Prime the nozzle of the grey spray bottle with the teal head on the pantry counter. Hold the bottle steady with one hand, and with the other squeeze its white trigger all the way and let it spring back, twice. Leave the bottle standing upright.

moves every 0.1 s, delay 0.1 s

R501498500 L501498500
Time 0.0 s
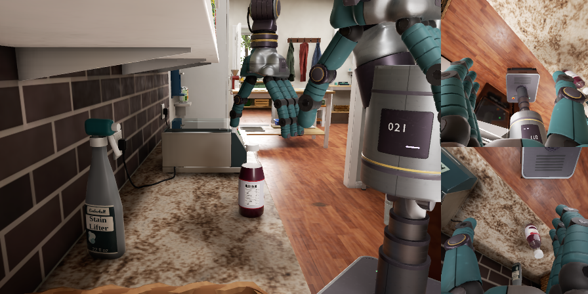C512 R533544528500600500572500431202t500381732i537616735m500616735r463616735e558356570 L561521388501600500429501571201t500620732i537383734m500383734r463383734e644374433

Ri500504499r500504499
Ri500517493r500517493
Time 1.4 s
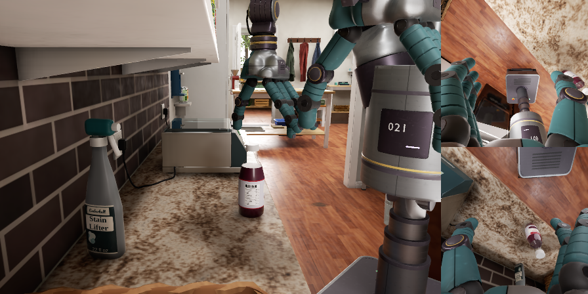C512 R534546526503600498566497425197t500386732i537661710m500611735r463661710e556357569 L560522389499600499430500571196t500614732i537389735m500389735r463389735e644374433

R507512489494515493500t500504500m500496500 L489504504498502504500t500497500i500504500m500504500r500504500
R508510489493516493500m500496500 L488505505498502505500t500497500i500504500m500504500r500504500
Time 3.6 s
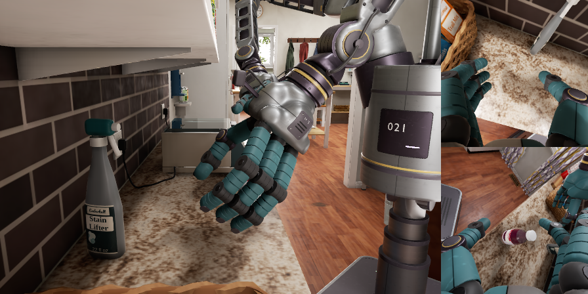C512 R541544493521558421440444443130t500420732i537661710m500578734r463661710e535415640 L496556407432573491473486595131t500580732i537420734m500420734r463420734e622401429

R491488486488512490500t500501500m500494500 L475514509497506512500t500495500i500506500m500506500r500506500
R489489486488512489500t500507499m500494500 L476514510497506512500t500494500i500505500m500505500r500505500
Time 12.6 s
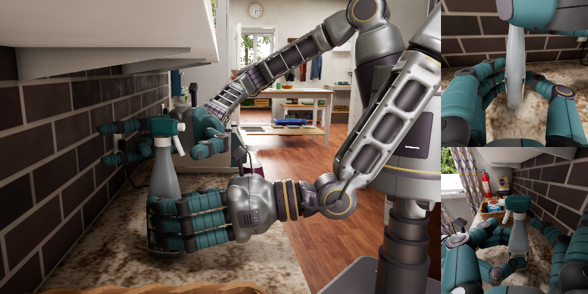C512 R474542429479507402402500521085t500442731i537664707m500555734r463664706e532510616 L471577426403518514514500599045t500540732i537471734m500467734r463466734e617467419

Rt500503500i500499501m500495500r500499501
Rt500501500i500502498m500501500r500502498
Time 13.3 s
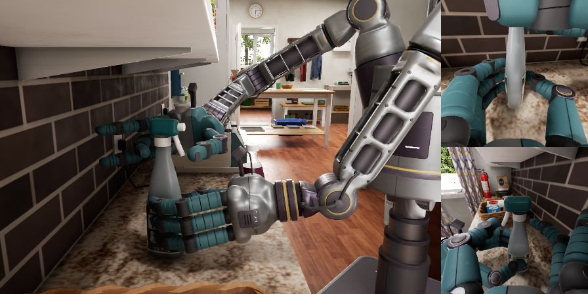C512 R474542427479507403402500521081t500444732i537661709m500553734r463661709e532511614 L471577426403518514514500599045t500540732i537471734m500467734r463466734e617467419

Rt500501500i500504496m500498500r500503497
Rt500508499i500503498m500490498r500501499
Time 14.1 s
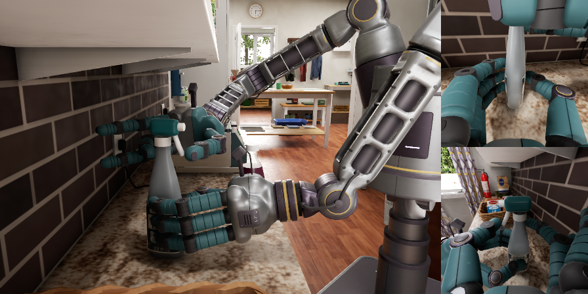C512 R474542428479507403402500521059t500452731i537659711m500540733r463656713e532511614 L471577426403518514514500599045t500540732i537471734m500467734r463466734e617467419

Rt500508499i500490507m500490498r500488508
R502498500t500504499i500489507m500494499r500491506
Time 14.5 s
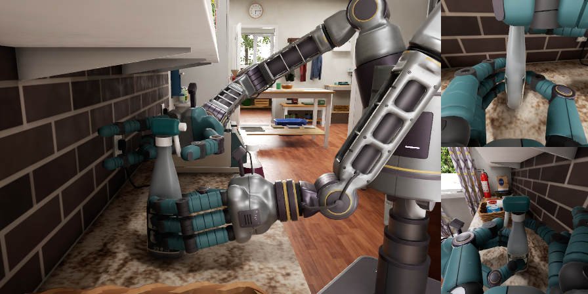C512 R474543428479507403402500521050t500457731i537646721m500536733r463643723e532511614 L471577426403517514514500599045t500540732i537471734m500467734r463466734e617467419

R499498501t500518495i500489506m500473491r500496502e494491497
R499498501t500519495i500489506m500471490r500496502e493491496
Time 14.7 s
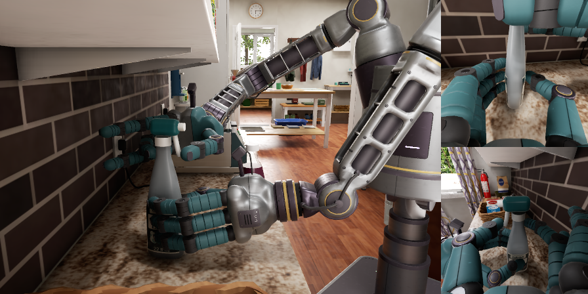C512 R474543428479507403402500521050t500457731i537640725m500535733r463639726e531511614 L471577426403517514514500599045t500540732i537471734m500467734r463466734e617467419

R499497501t500521494i500491505m500470489r500496502e495494496
R499497501t500520495i500492504m500472490r500495503e496496496
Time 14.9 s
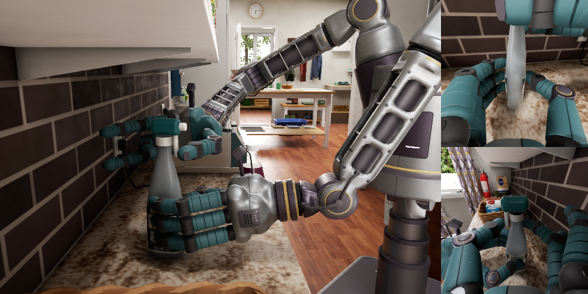C512 R473543428479507403402500521040t500462730i537633728m500530732r463637727e530509614 L471577426403517514514500599045t500540732i537471734m500467734r463466734e617467419

R499497501m500471490r500495503e496496496
R499497501r500496502e496496497
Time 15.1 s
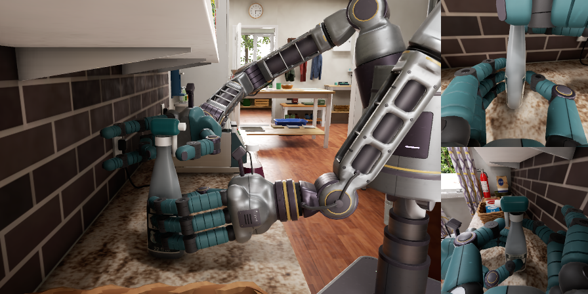C512 R472543428479507403402499521039t500463730i537628731m500530732r463634728e530509614 L471577426403518514514500599045t500540732i537471734m500467734r463466734e617467419

Re497497497
R500497501
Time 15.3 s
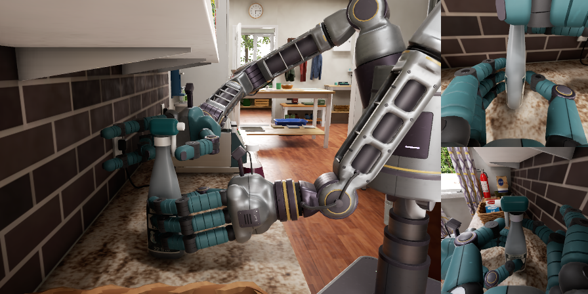C512 R472543428479507403402500521039t500463731i537625732m500530732r463631730e530508614 L471577426403518514514500599045t500540732i537471734m500467734r463466734e617467419

R500497501i500499500r500498500
hold
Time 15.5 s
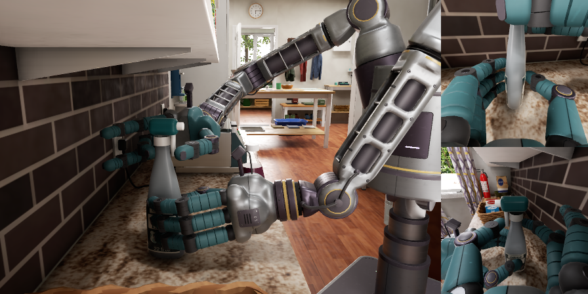C512 R472543428479507403402500521039t500462731i537625732m500529733r463630730e530508614 L471577426403518514514500599045t500540732i537471734m500467734r463466734e616467419

Rt500520493r500497501
Rr500496502
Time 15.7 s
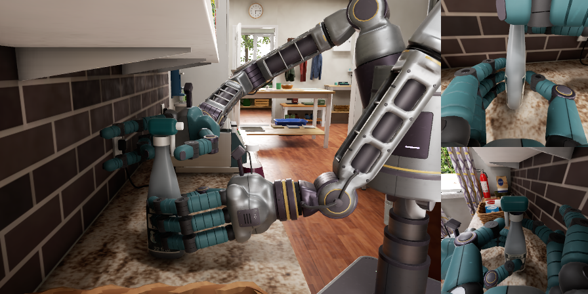C512 R471543428479507403402500521039t500462731i537624732m500529733r463628731e529508614 L471577427403518514514500599045t500540732i537471734m500467734r463466734e616467419

hold
Rt500515495m500479492r500498501
R502498500t500505499m500493498r500501499
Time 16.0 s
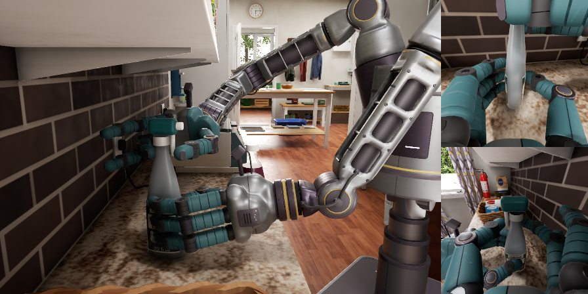C512 R471543428479507403402500521039t500462731i537624732m500529733r463625732e529508614 L471577427403518514514500599045t500540732i537471734m500467734r463466734e616467419

R504498500t500499500m500501500r500503499
R505498500t500499500m500501500
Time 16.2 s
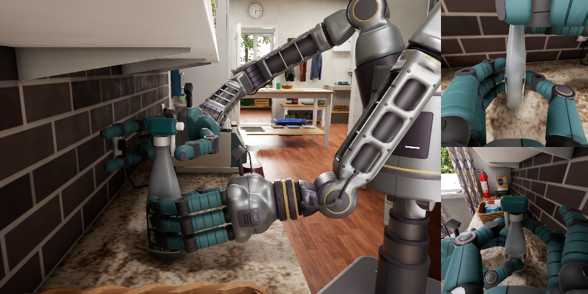C512 R472543428479507403402500521040t500461731i537624732m500530733r463625732e530508614 L471577426403518514514500599045t500540732i537471734m500467734r463466734e616467419

R505498500
R504498500t500502499m500498499
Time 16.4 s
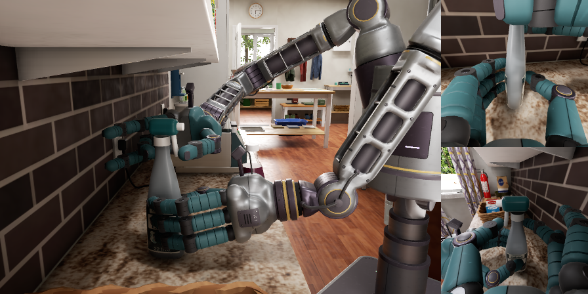C512 R473542428479507403402500521049t500457732i537624732m500534734r463628731e530508614 L471577426403518514514500599045t500540732i537471734m500467734r463466734e616467419

R503498500t500500499m500500499
R503498500t500493499i500519490m500510500r500517490
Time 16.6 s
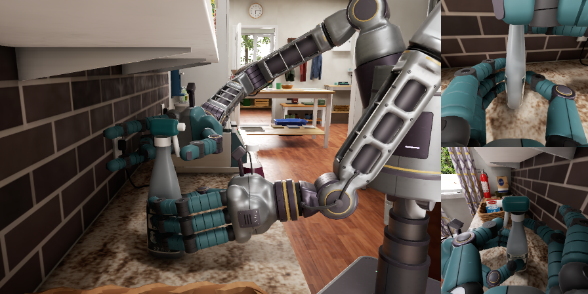C512 R473542428479507403402500521051t500456732i537624732m500535734r463628731e530509614 L471577426403518514514500599045t500540732i537471734m500467734r463466734e617467419

R504499500t500497499i500522488m500507500r500521488
R504499500t500493500i500522487m500513501r500526483
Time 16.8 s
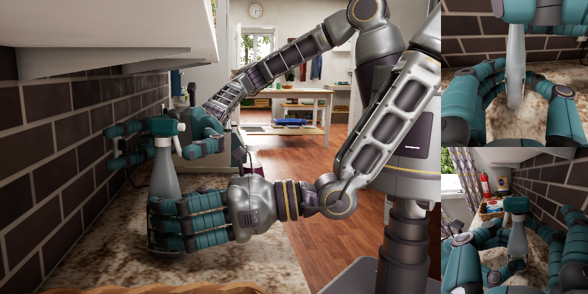C512 R474542428479507403402500521060t500452732i537633728m500540734r463636727e531509614 L471577426403518514514500599045t500540732i537471734m500467734r463466734e617467419

Rt500495500i500519487m500506501r500520486
R502498499t500492500i500516489m500507501r500514488
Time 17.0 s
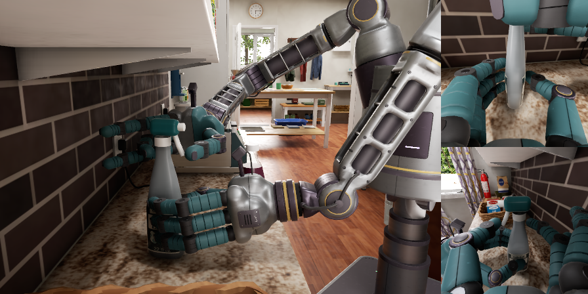C512 R474542428479507403402500522068t500449731i537646720m500546734r463651717e531510614 L471577426403518514514500599045t500540732i537471734m500467734r463466734e617467419

Rt500495500i500512491m500503500r500509492
Rt500500501i500509493
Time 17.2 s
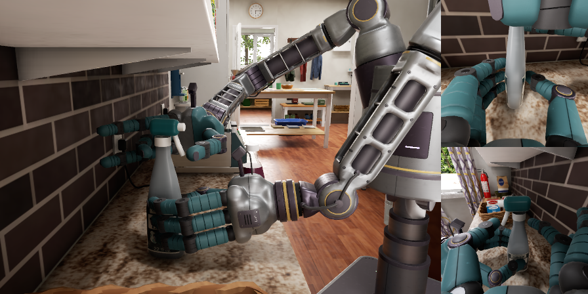C512 R474542428479507403402500521075t500445731i537658712m500549735r463660710e531510614 L471577426403518514514500599045t500540732i537471734m500467734r463466734e617467419

R502498500m500497500r500504497
Rt500505500m500497500
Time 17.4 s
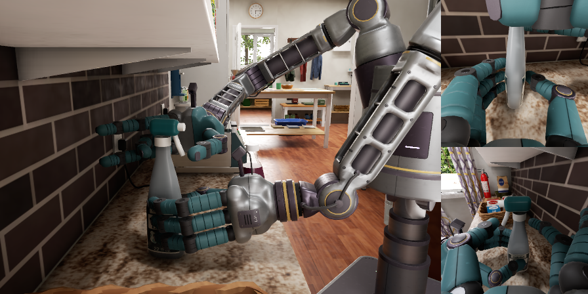C512 R474542428479507403402500521077t500445732i537662708m500550734r463663707e531510614 L471577426403518514514500599045t500540732i537471734m500467734r463466734e617467419

Rt500505500
Rt500506499i500498502m500493499r500497503
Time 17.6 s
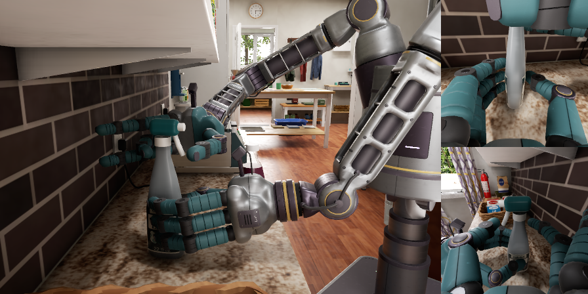C512 R474542428479507403402500521072t500447732i537664707m500547734r463665706e531510614 L471577426403518514514500599045t500540732i537471734m500467734r463466734e617467419

Rt500502500i500500499m500498500r500499500
Rt500501500i500500499
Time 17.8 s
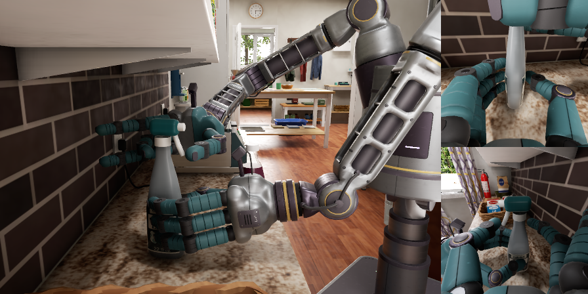C512 R474542428479507403402500521066t500450732i537664707m500545734r463664707e531510614 L471577426403518514514500599045t500540732i537471734m500467734r463466734e617467419

Rt500507499i500498502m500492498r500498501
Rt500514497i500496503m500482495r500497503
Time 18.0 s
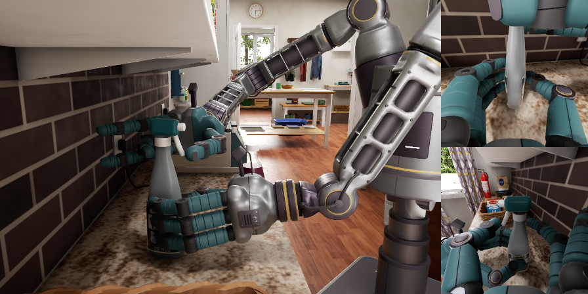C512 R474542428479507403402500521066t500450732i537659711m500544734r463659712e531510614 L471577426403518514514500599045t500540732i537471734m500467734r463466734e617467419

Rt500516496i500493506m500478494r500494505
Rt500500501i500506494m500505502r500506494
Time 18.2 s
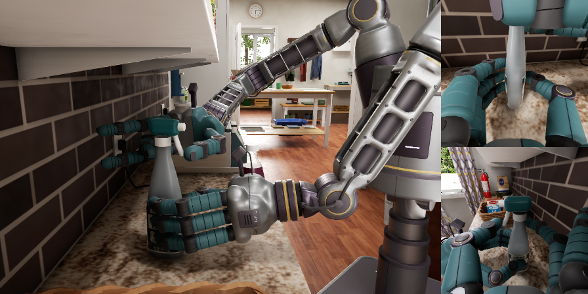C512 R474543428479507403402500521055t500455731i537656714m500538733r463655715e531510614 L471577426403518514514500599045t500540732i537471734m500467734r463466734e617467419

Rt500499501m500502502r500509492
R501498501t500503500i500507494m500495500r500505495
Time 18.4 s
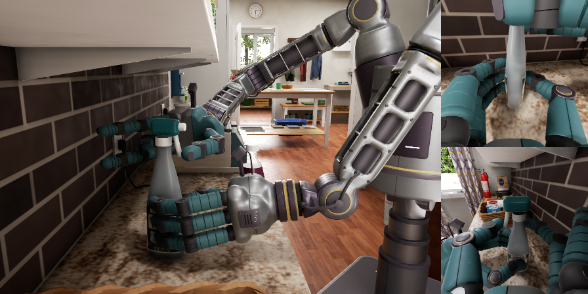C512 R474542427479507403402500521056t500455731i537656713m500540734r463656714e531510614 L471577426403518514514500599045t500540732i537471734m500467734r463466734e617467419

Rt500510498i500491507m500483496r500492506
R498499501t500518495i500490508m500473491r500490508
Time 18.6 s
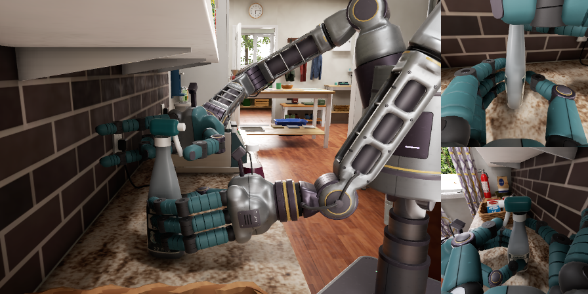C512 R474542428479507403402500521056t500455732i537662709m500539734r463660710e531510614 L471577426403518514514500599045t500540732i537471734m500467734r463466734e617467419

R498498500t500522494i500490508m500469489r500490508
R499498501i500490507r500489507
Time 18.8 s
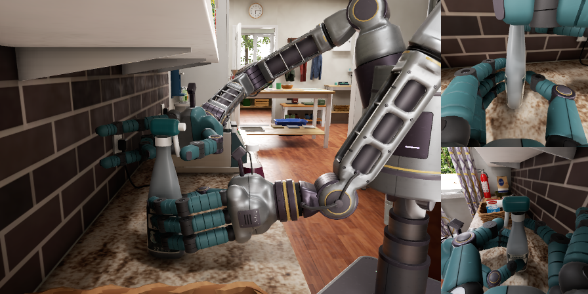C512 R473542428479507403402500521045t500460731i537653716m500533732r463653716e531510614 L471577427403518514514500599045t500540732i537471734m500467734r463466734e617467419

R500498501t500520494i500489507m500471490r500489507
R500498501t500519494i500489507m500471490r500489507
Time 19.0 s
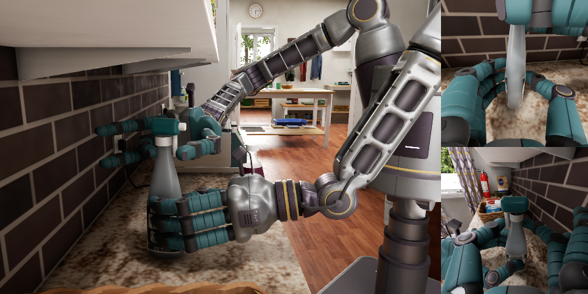C512 R473543428479507403402499521039t500463730i537648720m500530732r463646720e530509614 L471577427403518514514500599045t500540732i537471734m500467734r463466734e617467419

R499498501i500489507r500489506
R499498501i500489506r500489506
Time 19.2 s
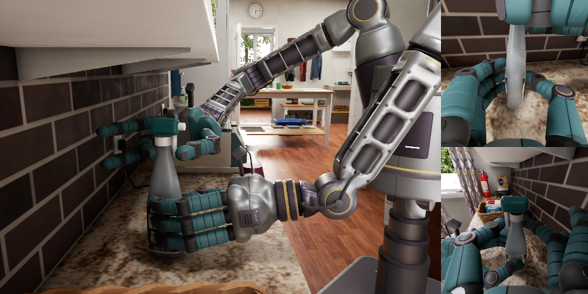C512 R472543428479507403402499521039t500463730i537641724m500530732r463640724e530509614 L471577426403518514514500599045t500540732i537471734m500467734r463466734e617467419

R499498501i500489506r500489506
Ri500492504r500490505
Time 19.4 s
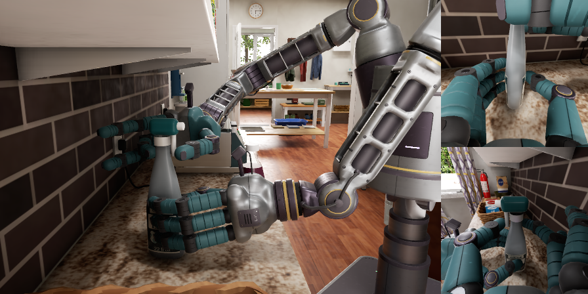C512 R472542428479507403402500521039t500463730i537634728m500530732r463633728e530508614 L471577426403518514514500599045t500540732i537471734m500467734r463466734e617467419

R500498501t500520494i500493503
hold
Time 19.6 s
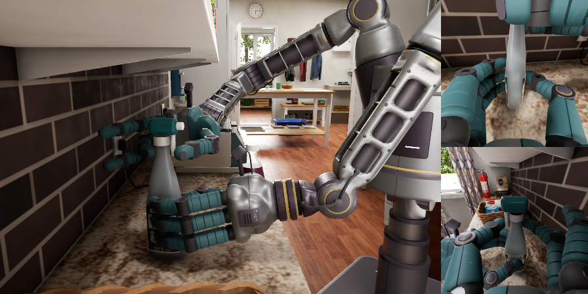C512 R472542428479507403402500521039t500463730i537629730m500530732r463627731e530508613 L471577426403518514514500599045t500540732i537471734m500467734r463466734e616467419

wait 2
R502498501t500510498m500486496
R504498500t500501500i500501500m500499500
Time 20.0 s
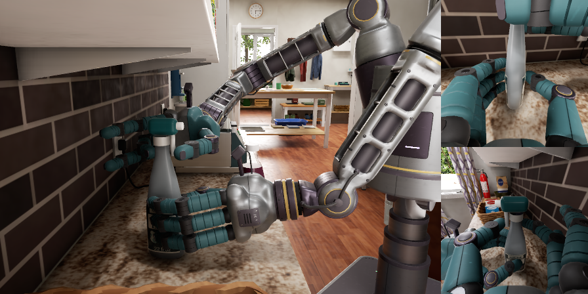C512 R472542428479507403402500521039t500462730i537625732m500529732r463625732e530508613 L471577426403518514514500599045t500540732i537471734m500467734r463466734e616467419

R505498500t500499500m500501500
R505498500t500501499m500499499
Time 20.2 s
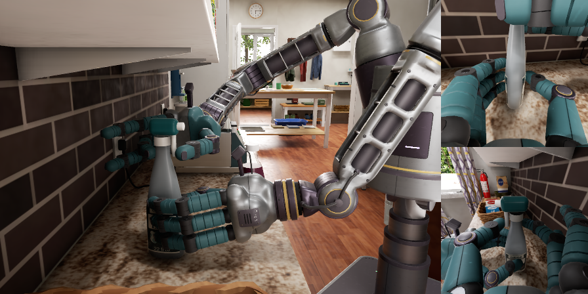C512 R472542428479507403402500521044t500460731i537626732m500532733r463625732e530508614 L471577426403518514514500599045t500540732i537471734m500467734r463466734e616467419

R503498500t500502499m500497499
R503498500t500503499m500497499
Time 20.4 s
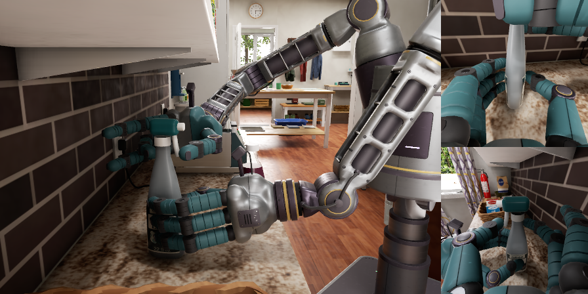C512 R473542428479507403402500521049t500457732i537626732m500535734r463625732e530509614 L471577426403518514514500599045t500540732i537471734m500467734r463466734e616467419

R504498500t500497499i500509496m500506499r500509496
R504498500t500498499i500517491r500518491
